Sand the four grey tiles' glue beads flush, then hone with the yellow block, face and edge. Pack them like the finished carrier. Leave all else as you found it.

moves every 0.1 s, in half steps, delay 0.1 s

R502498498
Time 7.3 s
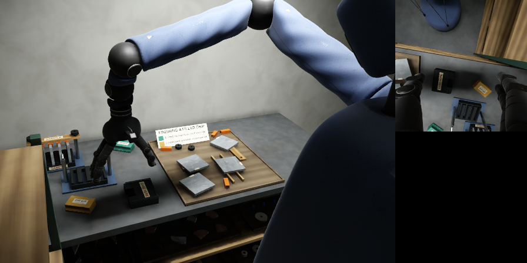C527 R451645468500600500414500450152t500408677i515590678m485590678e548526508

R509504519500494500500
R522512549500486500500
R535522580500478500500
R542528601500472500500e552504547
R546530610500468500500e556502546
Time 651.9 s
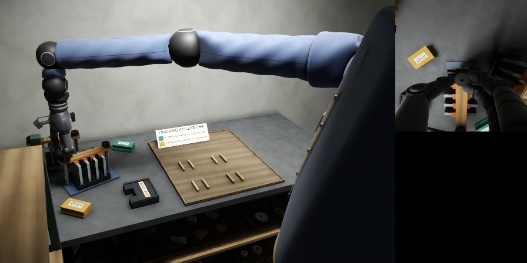C527 R389661509500600500438500578021t500475676i515523678m485514676e496558514

R499498494t500497500i500504499m500504500
Rt500495500i500506500m500511501
Rt500495500i500503500m500514502
Rt500498500m500515502
Rm500507501
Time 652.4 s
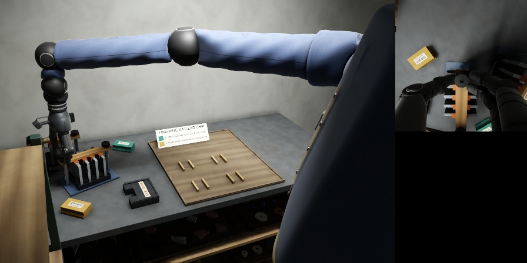C527 R388662509500600500438500578036t500470677i515528678m485529678e495558514

Rm500501500
R504494497m500498500
R502490498
R502490498500478500500e490488489
R501494496500444500500e490490489
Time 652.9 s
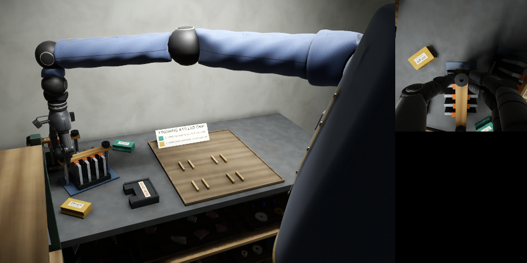C527 R388661509500600500433500574035t500471677i515528678m485528678e495556514

R502494498500422500500
R502494500502412500500
R502496500502404502500
R504498497500400500500
R502496500500400500500
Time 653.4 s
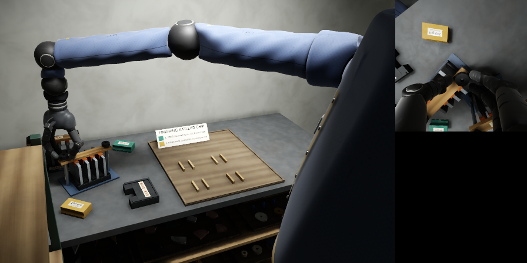C527 R389660510500600500400500490035t500471677i515528678m485528678e495552514

R500496498500400500500e489478479
R500496498502398500500
R499494496502398502500
R501500496500400502500
R500496498500398500500
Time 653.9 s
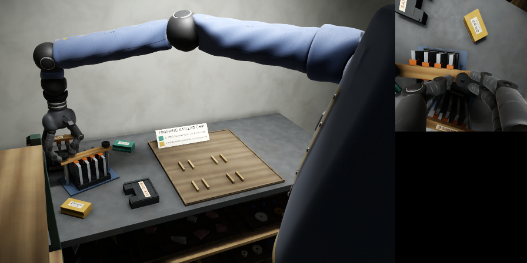C527 R388661510500600500451500413035t500471677i515528678m485528678e494545513

R500496498502396500500e482474478
R499496496502396502500
R501496496500394500500
R501496496500392500500
R499496496502390502500e486470474
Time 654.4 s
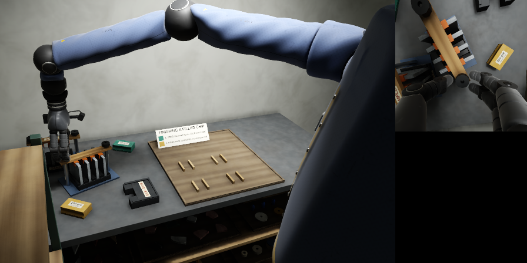C527 R388661510500600500547500412035t500471677i515528678m485528678e492536510

R499496496502390502500
R499496494500388500500
R501494496500386500500
R501496494502384502500
R501496494502384502500
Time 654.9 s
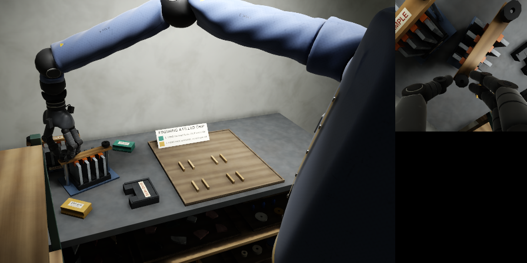C527 R387661509500600500600500500035t500471677i515528678m485528678e490525504

R503496495500388500500e485470466
R503496495500394500500
R503496495500400502500e492496485
R503500495500402502500e496514499
R504500497500404502500e496518499
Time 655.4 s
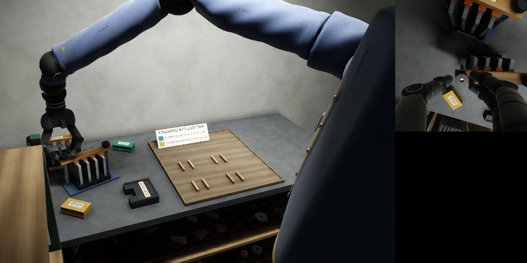C527 R388661509500600500556500583035t500471677i515528678m485528678e489518500

R502500498500406500500
R504500497502406500500
R501496496502410502500
R503498495500442500500
R503498495500480500500
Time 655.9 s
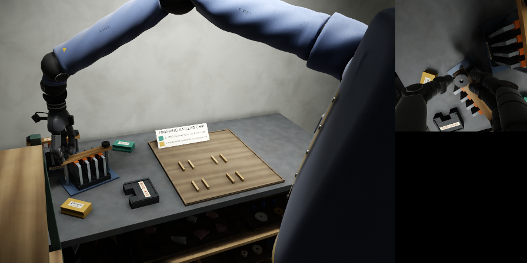C527 R388661509500600500490500600035t500471677i515528678m485528678e489517499

R502498498
hold
Rt500503500i500497500m500497500e494522499
R501498496500502500500t500505500i500495500m500496500
R501498496500504500500t500505500i500495500m500496500e497528505
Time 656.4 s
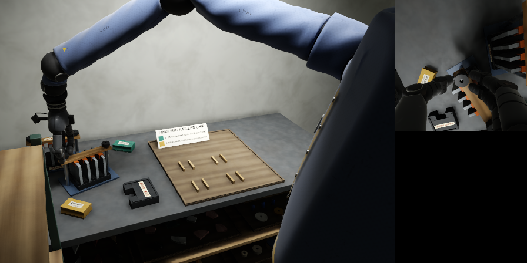C527 R388661509500600500489500599030t500473677i515526678m485526678e489518500

R502496498500506500500t500505500i500495500m500496500e497530507
R502496498500508500500t500505500i500495500m500496500e497528505
R502496500500508500500t500501500i500500499m500496500e496524503
R502498498500510500500t500500499i500501500m500496501e497530505
R500498498500540500500m500496500e498544510
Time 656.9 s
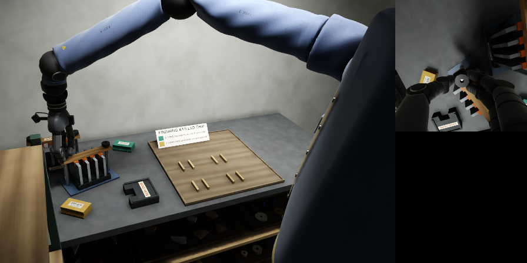C527 R388661509500600500497500600024t500475677i515523678m485521678e490522503

R500498498500574500500m500495500
R500498500500596500500t500507498i500496499m500496498
R500498498500608498500t500513496i500491497m500492496
R500498498500612498500t500518494i500488496m500489495
R500498500500612500500
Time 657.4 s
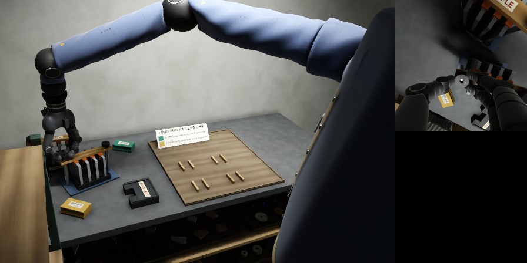C527 R388661509500600500582500558019t500478676i515520677m485519677e492533508

R502496502500606500500
R502496502500594500500t500514495
R502498502500584500500e495530493
R502496502500588500500
R502496502500598498500
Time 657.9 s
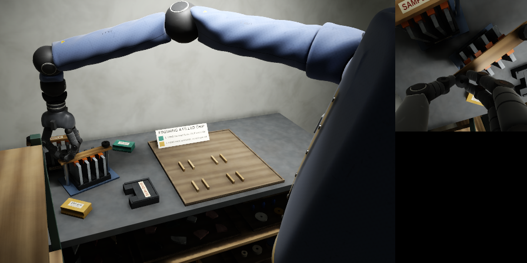C527 R387661509499600500598501482019t500478676i515520677m485519677e493541511

R504498501500604498500
R504498501500604500500
R504498501500602500500
R506498501500602500500
R506498501500600498500
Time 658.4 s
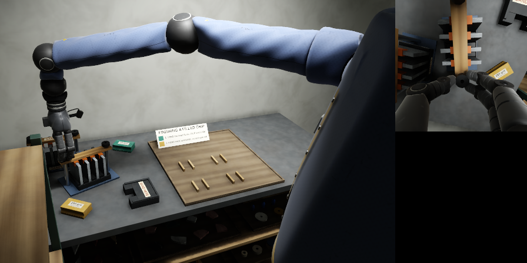C527 R387661510499600500532500405018t500479676i515520677m485519677e495550514

R506498501500600498500e492524485
R506498499500600500500
R506498499500600500500i500489496m500487496
R506498499500600500500
R506498497500600498500
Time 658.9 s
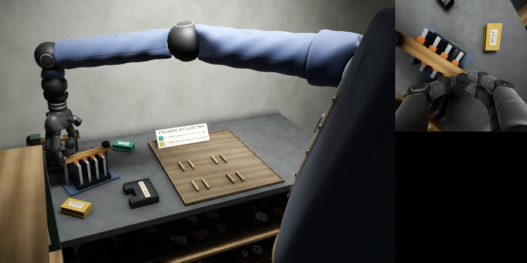C527 R388661510499600500450500414018t500480676i515521677m485520678e495556514

R506498497500598498500
R504498497500596500500
R504498497500596500500e494510489
R504498497500596500500e490502485
R502498498500596500500e490502485
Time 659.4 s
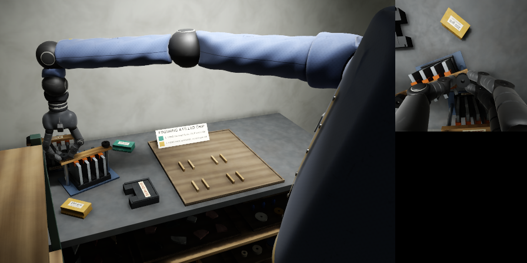C527 R388661509500600500401500487018t500480676i515521677m485520678e496559514

R502498498500596500500e490502487
R502498498500596500500e490502487
R502498498500596498500e490502485
R502498498500594498500e492504485
R502498500500566500500
